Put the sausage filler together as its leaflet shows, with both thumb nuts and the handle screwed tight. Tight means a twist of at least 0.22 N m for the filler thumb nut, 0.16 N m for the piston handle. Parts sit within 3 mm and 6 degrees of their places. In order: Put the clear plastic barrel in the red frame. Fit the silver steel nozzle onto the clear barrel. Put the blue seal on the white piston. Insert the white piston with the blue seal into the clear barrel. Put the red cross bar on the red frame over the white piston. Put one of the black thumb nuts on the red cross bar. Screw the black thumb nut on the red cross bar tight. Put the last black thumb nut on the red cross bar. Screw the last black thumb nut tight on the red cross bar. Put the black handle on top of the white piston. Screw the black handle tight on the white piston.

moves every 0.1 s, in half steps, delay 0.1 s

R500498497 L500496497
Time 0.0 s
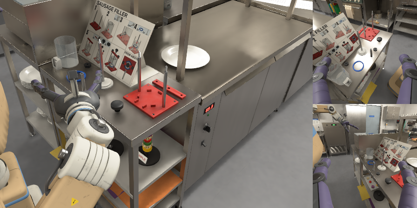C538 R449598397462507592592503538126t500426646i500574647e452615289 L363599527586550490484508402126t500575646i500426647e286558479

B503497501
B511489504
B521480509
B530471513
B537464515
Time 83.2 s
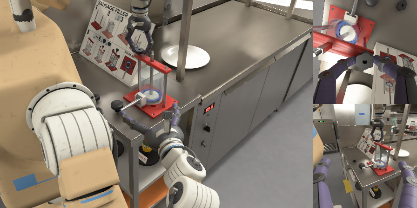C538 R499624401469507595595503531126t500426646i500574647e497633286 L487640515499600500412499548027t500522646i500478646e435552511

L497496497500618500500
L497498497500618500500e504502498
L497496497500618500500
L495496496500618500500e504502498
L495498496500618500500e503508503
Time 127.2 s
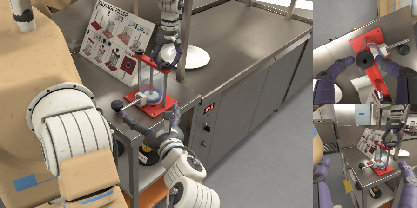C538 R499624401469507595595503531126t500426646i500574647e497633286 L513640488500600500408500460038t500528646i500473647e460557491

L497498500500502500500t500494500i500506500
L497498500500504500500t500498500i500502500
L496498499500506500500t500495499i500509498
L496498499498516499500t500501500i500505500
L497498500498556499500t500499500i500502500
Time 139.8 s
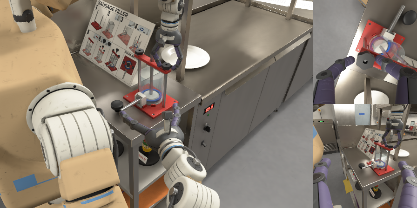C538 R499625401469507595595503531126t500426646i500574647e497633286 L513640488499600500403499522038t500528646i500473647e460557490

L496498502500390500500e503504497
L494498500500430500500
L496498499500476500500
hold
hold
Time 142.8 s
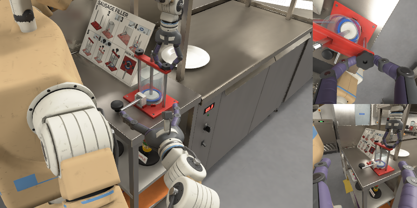C538 R499625401469507595595503531126t500426646i500574647e497633286 L513641489499600500594501465025t500521645i500480646e459554490

L494496500498610499500e504508501
L494496500500596500500
L496496499500582500500e505502494
L496496499500562500500
L494496500500546500500
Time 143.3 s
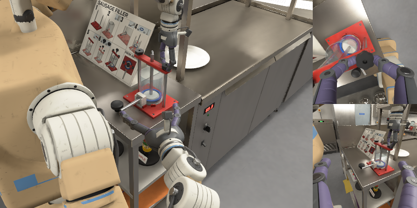C538 R499624401469507595595503531126t500426646i500574647e497633286 L513641489500600500532500405025t500521645i500480646e459554489

L494496500500526500500
hold
hold
L494496500499502502500t500480492i500528487
Lt500493498i500510497
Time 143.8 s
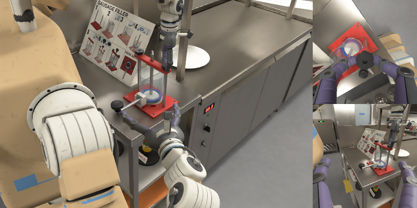C538 R499625401469507595595503531126t500426646i500574647e497633286 L513641489499600500517500401025t500521645i500480646e459553489

Lt500501500i500499500
L494492500500500497500t500503500i500497500
L493478499500498497500t500505500i500496500
L491464498501492496500t500517500i500483500
L479466490503472487500t500518500i500482500
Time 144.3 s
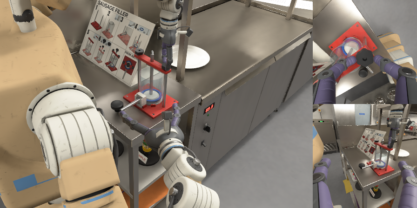C538 R499624401469507595595503531126t500426646i500574647e497633286 L512637488501600500519500402040t500529646i500473647e457551489

L468478485505448478500t500512500i500487500
L458496485502430470500
L453512484497418466500
L453526481491410468500
L453536478484408473500
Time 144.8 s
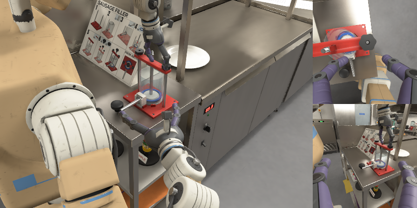C538 R499624401469507595595503531126t500426646i500574647e497633286 L504636485522597508568491427064t500541646i500460647e445550503

L452544479479408479500
L449550483476410485500
L445554484472410492500e503536515
L440558487470408498500e502534513
L434564494471408506500
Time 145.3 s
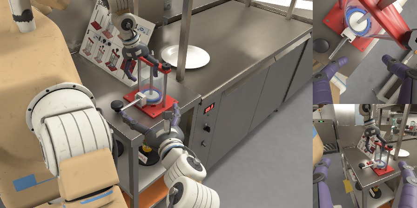C538 R499624401469507595595503531126t500426646i500574647e497633286 L491650480528595511596471506064t500541646i500460647e442559510

L431568501470410514500
L427570511473416519500
L423574518478424523500
L431568519486440522500
L443556517490458518500
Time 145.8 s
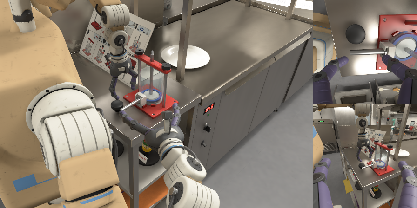C538 R499624401469507595595503531126t500426646i500574647e498633286 L472669482507600503565493576064t500541646i500460647e439573516

L463538513495474512500e485526511
Re502500501 L477524509498486506500e493512505
L489510504499494502500
hold
hold
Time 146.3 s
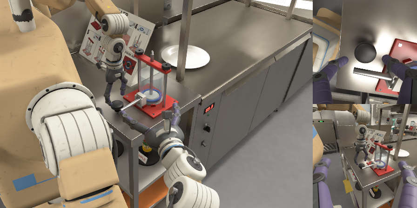C538 R499624401469507595595503531126t500426646i500574647e498633286 L465678484500600500550500586064t500541646i500460647e436579519

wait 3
L500496497
hold
hold
L498498499
hold
hold
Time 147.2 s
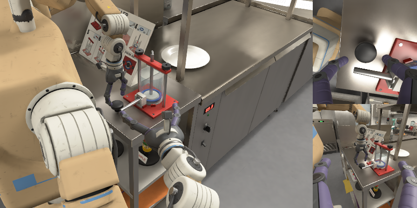C538 R499624401469507595595503531126t500426646i500574647e497633286 L465677484500600500550500586064t500541646i500460647e436579519

L497510500
L497522500
L499528502
L499528502
L497524500
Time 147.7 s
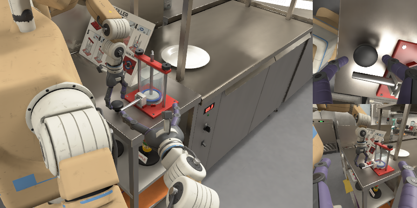C538 R499625401469507595595503531126t500426646i500574647e497633286 L465682484500600500550501586064t500541646i500460647e436582518

L497518500
L497508500501500498500
hold
hold
hold
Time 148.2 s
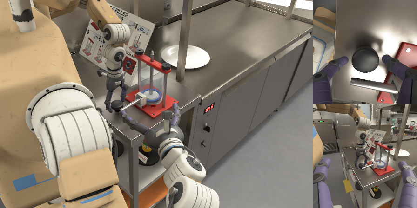C538 R499624401469507595595503531126t500426646i500574647e497633286 L465686484500600500550500586064t500541646i500460647e437585518

Lt500488500i500512500
hold
Lt500488500i500512500
Lt500498499i500503499
Lt500494498i500510497
Lt500489497i500518495
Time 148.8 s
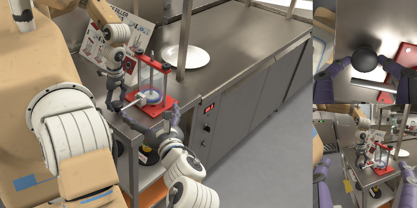C538 R499624401469507595595503531126t500426646i500574647e497633286 L465686484500600500550500586047t500532646i500468647e437585518

Lt500487497i500520495
Lt500486497i500520495
L498486499
L498468499500498500500
L501442498500488500500
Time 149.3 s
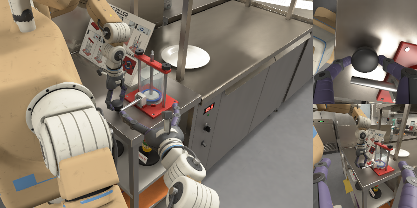C538 R499624401469507595595503531126t500426646i500574647e497633286 L465684484500600500550500586045t500531646i500470646e437585518

L503414497500470500500
L507394495500450500500e493430496
L511384494499432502500e492422491
L515384492499418502500e493408481
L519390490499406502500e494408474
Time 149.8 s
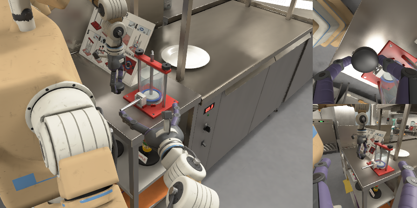C538 R499625401469507595595503531126t500426646i500574647e497633286 L468657483501600500503500600045t500531646i500470646e433564517

L522400490500402503500e496416470
L523416491499402502500e499440473
L526428494500400500500e501446472
L528438498500400500500e504454471
L530446505499400502500e505468475
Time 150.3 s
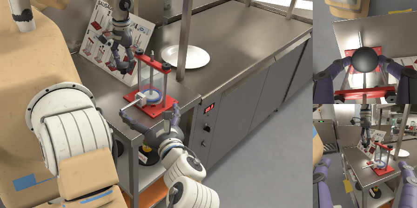C538 R499625401469507595595503531126t500426646i500574647e497633286 L474637482500600501428500569045t500531646i500470646e432549511

L533452510499402502500e507470474
L537456519500402500500e511474475
L543460527501402498500e515484479
L547466538501404498500e519486474
L552470550501410498500e526492473
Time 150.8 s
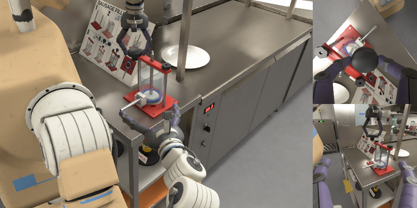C538 R499625401469507595595503531126t500426646i500574647e497633286 L485625486499600500401499484045t500531646i500470646e435542505

L554478557501420498500e535504478
L551490557501434498500e542514478
L540498548501452498500e540516481
L528502535501468498500
L514502520501484498500
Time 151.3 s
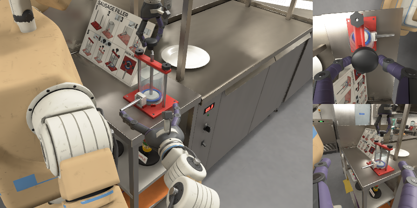C538 R499624401469507595595503531126t500426646i500574647e497633286 L499622501499600499431499428045t500531646i500470646e445543498

L503500508501494498500
hold
hold
hold
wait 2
L496500499
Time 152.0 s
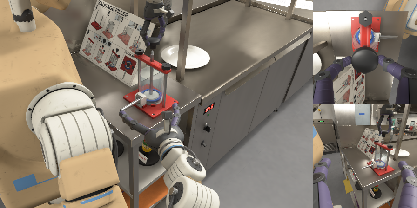C538 R499625401469507595595503531126t500426646i500574647e497633286 L500622502500600500433500426045t500531646i500470646e445544498

hold
hold
hold
L496506499500496500500
L496516499500492500500
L496518499
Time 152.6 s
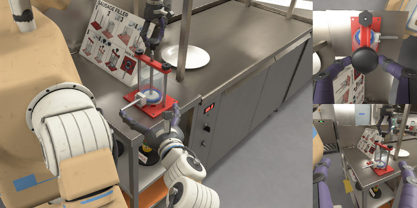C538 R499624401469507595595503531126t500426646i500574647e497633286 L500624502500600500434500425045t500531646i500470646e445545498

L496516499
L496512499
L496512499500508500500
L496506499500548500500
L496500499500594500500e499486489
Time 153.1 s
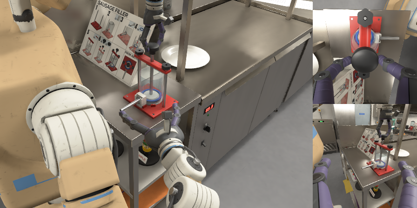C538 R499624401469507595595503531126t500426646i500574647e497633286 L500628502500600500430500428045t500531646i500470646e446547500

L496500499500614500500
L496500499500618500500e501492493
L496500499500622500500e502504501
L494500500500622500500
L494500500500620500500e501500498
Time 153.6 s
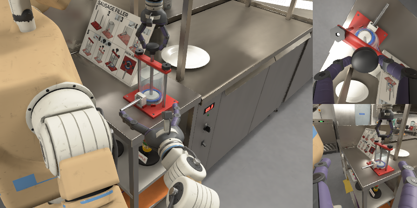C538 R499625401469507595595503531126t500426646i500574647e497633286 L499628501500600500404500526045t500531646i500470646e445544499

L494500500500618500500e503504500
L494500500500618500500e504506501
L494500500500618500500
L494500500500620500500e503502500
L494500500500618500500e506508502
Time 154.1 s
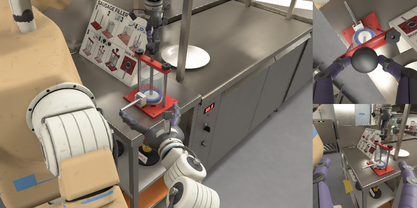C538 R499624401469507595595503531126t500426646i500574647e497633286 L499628502500600500480500598045t500531646i500470646e444544499

L496500502500620500500
L496500502500620500500e507504498
L496500502500620500500e507508501
L496500502500620500500e506506500
L496500502500620500500e505502497
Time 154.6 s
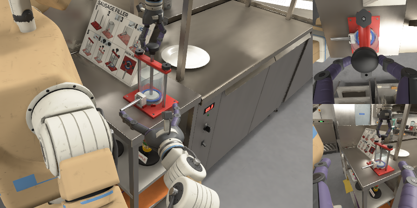C538 R499625401469507595595503531126t500426646i500574647e497633286 L499628502500600500579500562045t500531646i500470646e445544499

L496500502500620500500e507504498
L497500500500620500500e507504498
L497500500501618498500e507504498
L497500500501618498500e507504498
L497500500500620500500e507504498
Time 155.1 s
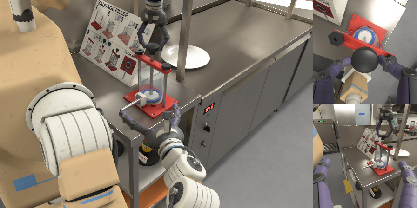C538 R499625401469507595595503531126t500426646i500574647e497633286 L500628502500600500591500457045t500531646i500470646e445544499

L497500500500620500500e507502495
L497500500500618500500e505502497
L497500500500620500500
L498500499500612500500
L497500500501568498500
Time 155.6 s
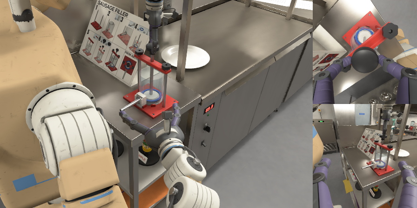C538 R499624401469507595595503531126t500426646i500574647e497633286 L500628502500600500503500400045t500531646i500470646e445544498

L497500500501526498500
hold
hold
L496498502500496500500t500489498i500515497
L494496500500492500500t500496499i500505499
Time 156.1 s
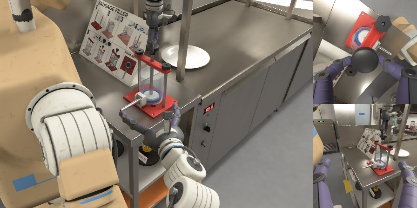C538 R499625401469507595595503531126t500426646i500574647e497633286 L500628502500600500481500402045t500531646i500469646e445542497

L494496500500478500500t500501500i500499500
L496498502500460500500t500503500i500497500
L497498500500428500500t500505500i500496500
L496498499500400500500
L496498499500386500500i500497500
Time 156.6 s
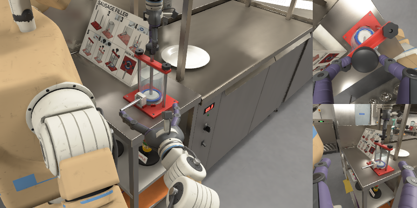C538 R499624401469507595595503531126t500426646i500574647e497633286 L499628502500600500533500406054t500536646i500465647e445545499

L496498502500384500500
L497498500501384498500e505512504
L496498499500386500500
L496498499500386500500e504502498
L496498499500386500500e504494493
